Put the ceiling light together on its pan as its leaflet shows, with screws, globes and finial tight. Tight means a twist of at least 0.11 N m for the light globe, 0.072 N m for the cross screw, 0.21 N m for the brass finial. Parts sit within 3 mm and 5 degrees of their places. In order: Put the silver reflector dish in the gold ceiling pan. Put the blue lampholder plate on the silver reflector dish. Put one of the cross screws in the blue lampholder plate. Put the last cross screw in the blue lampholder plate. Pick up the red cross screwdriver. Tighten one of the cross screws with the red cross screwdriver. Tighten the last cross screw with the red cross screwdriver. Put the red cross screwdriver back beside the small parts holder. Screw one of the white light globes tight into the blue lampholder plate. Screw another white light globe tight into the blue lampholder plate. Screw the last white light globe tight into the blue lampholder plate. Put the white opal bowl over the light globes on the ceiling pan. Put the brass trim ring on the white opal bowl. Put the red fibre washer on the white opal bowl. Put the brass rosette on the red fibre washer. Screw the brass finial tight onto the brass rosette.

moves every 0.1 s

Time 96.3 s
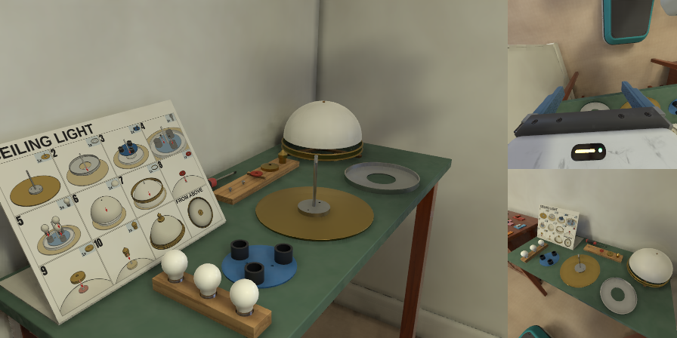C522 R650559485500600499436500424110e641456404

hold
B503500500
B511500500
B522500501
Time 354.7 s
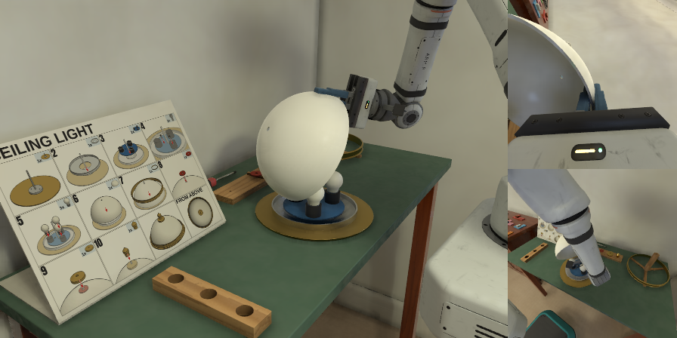C522 R533558492408476467522403508007e594486475

hold
hold
R504502501499500504500
R508506502498500506500
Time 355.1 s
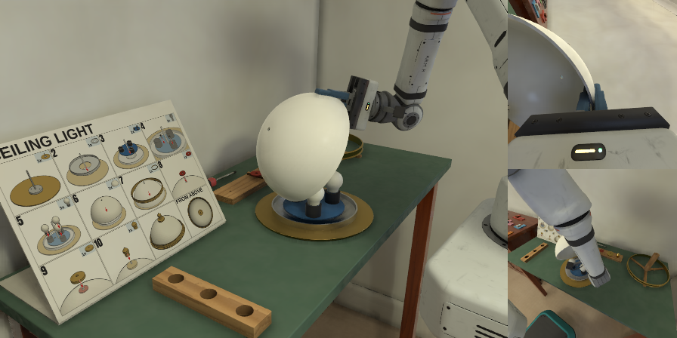C522 R534559492409474467524403509007e594487476

R510509503498499506500
R510508502498499505500
R510508501498499505500
R509508501
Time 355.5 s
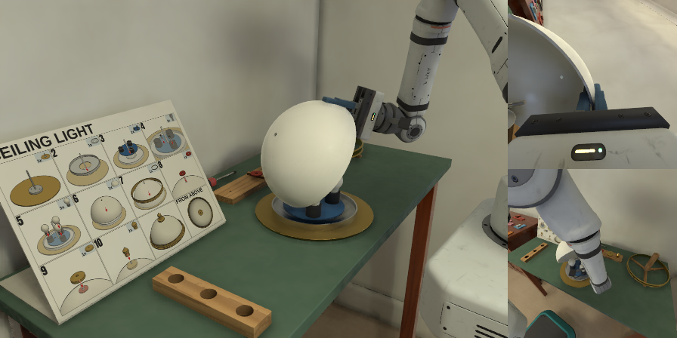C522 R538564493411470467528405511007e595494481

R507508502499500504500
R505507501499500504500
R502507500
R501507500
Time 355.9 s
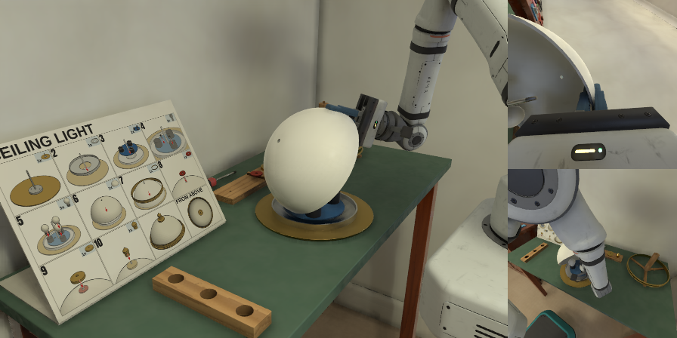C522 R540568494411468467530405512007e596498485

R500505499
R500502499499500503500
hold
hold
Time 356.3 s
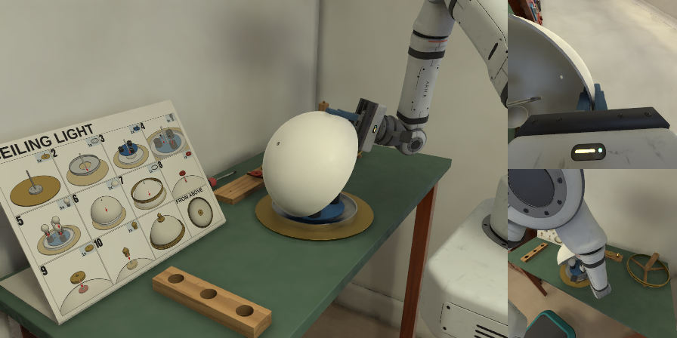C522 R540570494412467467531406512007e596500486

hold
R501498500
hold
hold
R501498500
R502498500
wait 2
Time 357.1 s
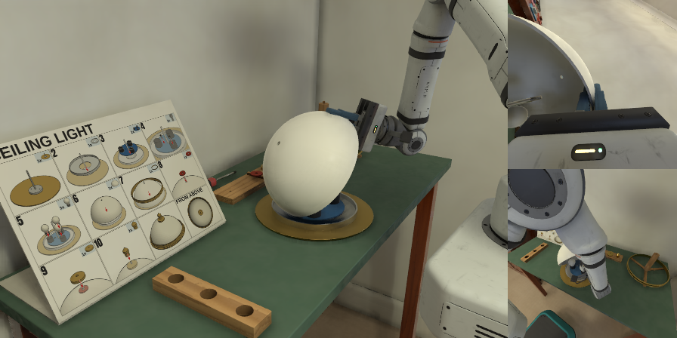C522 R540570494412466467532406512007e596501486

hold
R500498500500500501509
hold
hold
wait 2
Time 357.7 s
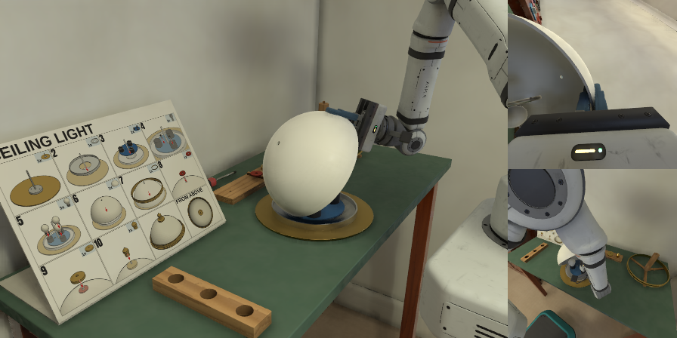C522 R540569494412466467532406512007e596501486

R505502501500499499500
R509505502501498498500
R512507503502498496509
R513509504503498494509
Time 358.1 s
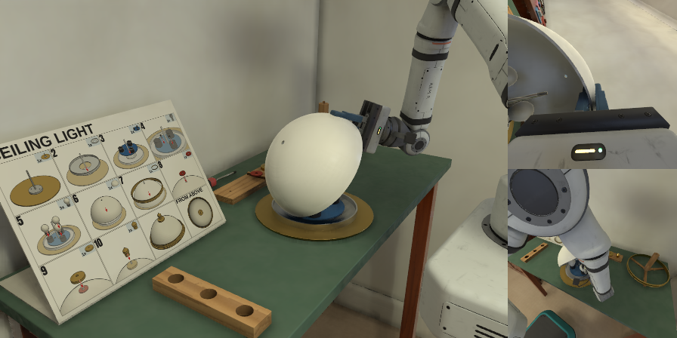C522 R543572495412469465529405512010e598502487

R514510504504499492509
R513512505505500489514
R511510505504500490507
R509507503503500494512
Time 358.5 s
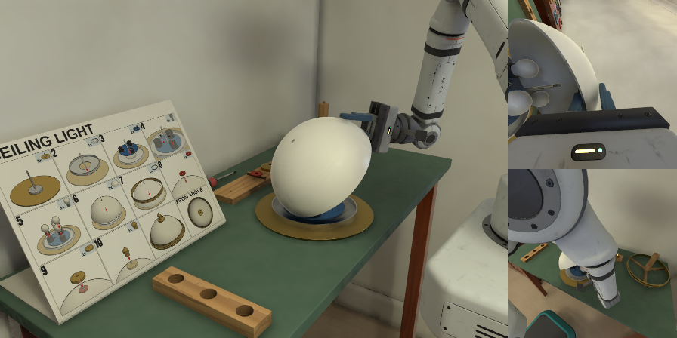C522 R548576497409481463518402507025e603500487

R508507503502500496500
R509509504502500495520
R512513505502500494500
R514516505503500494521
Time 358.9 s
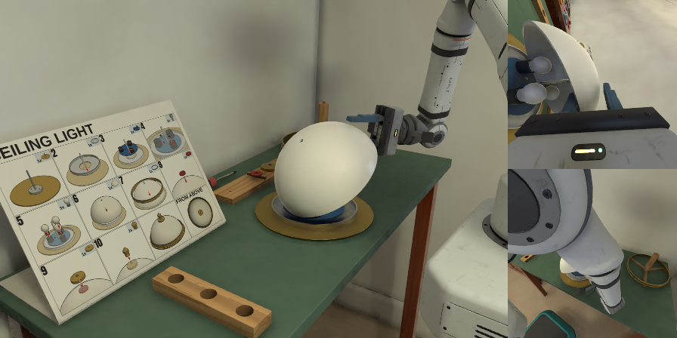C522 R553581499408489462510401504045e607500487

R514519505503500494500
R513520505502500495511
R512520505502500496500
R511520505502500496506
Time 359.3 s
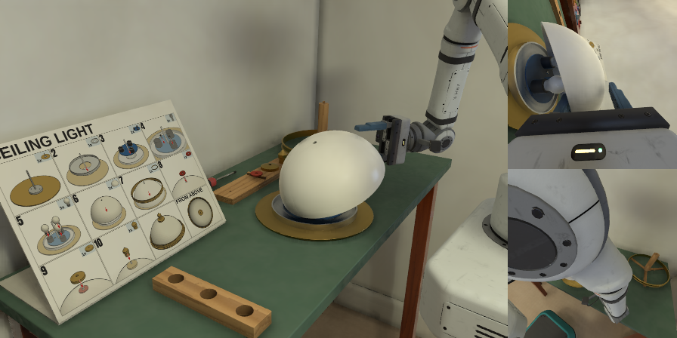C522 R559590501407497462503400501066e611505489

R509518504
R508517503501500498500
R506515502
R505512501
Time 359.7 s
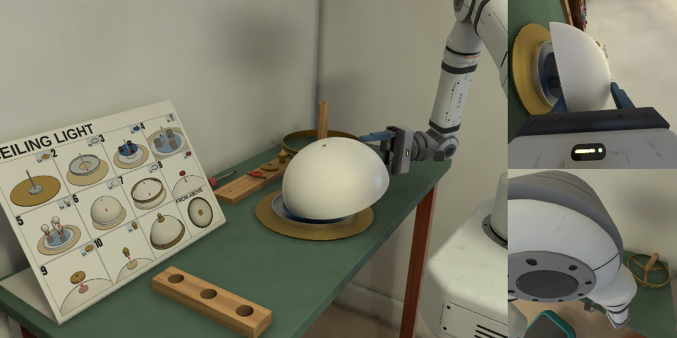C522 R562597502407499462501400500068e614510492

R503507501
R501502501500500500505
hold
hold
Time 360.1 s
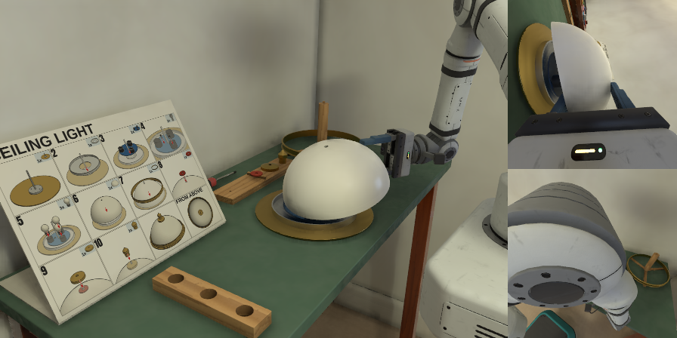C522 R562599503408499462501400500073e615512493

hold
hold
hold
R501502499500503499500
R501506500500505499506
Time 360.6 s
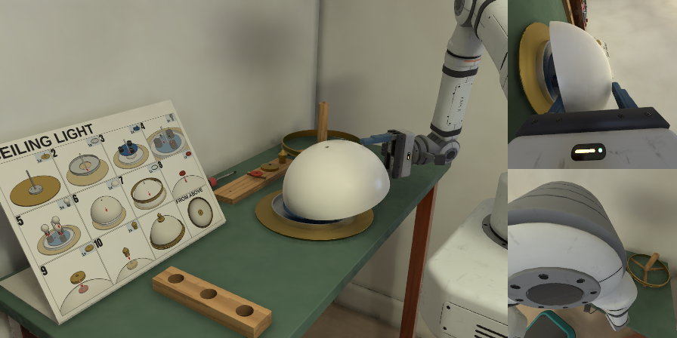C522 R562599502406499465501400500078e615512493

R500508500
R499509500500501500503
R497509499
R496508498500500500503
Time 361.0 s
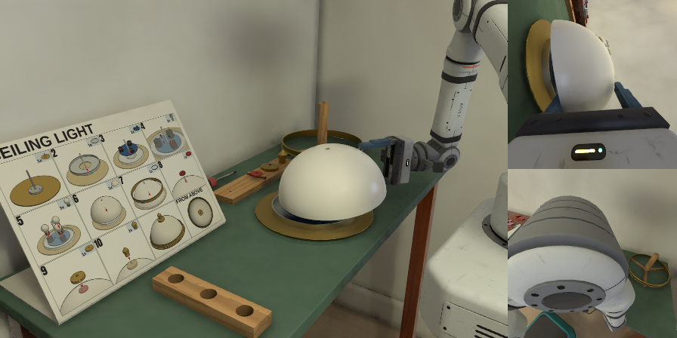C522 R562603502406499466501400501083e615515494

R495507498
R494507498501500500497
R493506497
R492505497500500499494
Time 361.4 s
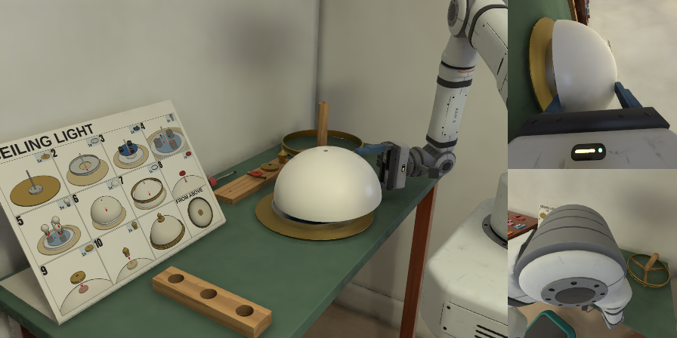C522 R559606501406499466501400500084e613517495

R492504497
R494505497
R497503499500500499497
R498502500
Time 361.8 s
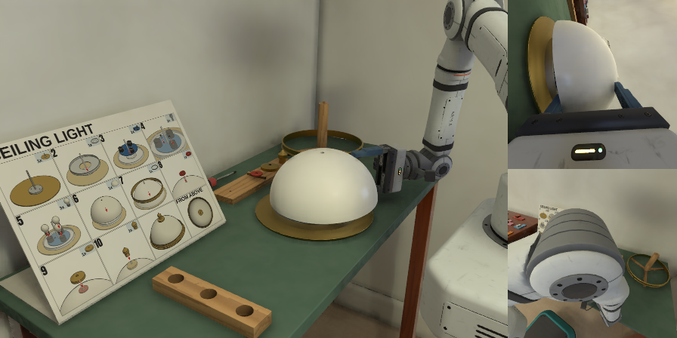C522 R557607501406497466502400501083e611519496

R498501500501500498500
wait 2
R499500499
R499498499
R498498499
